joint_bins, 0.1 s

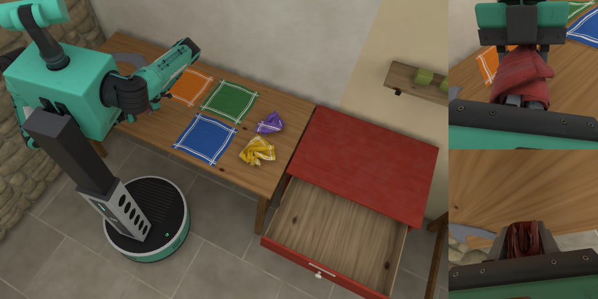R joints 75 6 -145 86 -92 3 -63, 422 29 891, -10 51 -85, -62 -70 -35, 44. L joints -20 13 -31 94 156 0 170, 406 32 914, 79 -52 -33, -61 -60 -52, 8. Torso joints 938. Base. Camera -537 -849 2385, 48 20 -85, 34 -94 -4

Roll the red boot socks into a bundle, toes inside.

128 128 128 128 128 128 128 92 126 129 128 130 128 128 128 29 128 128 128 128
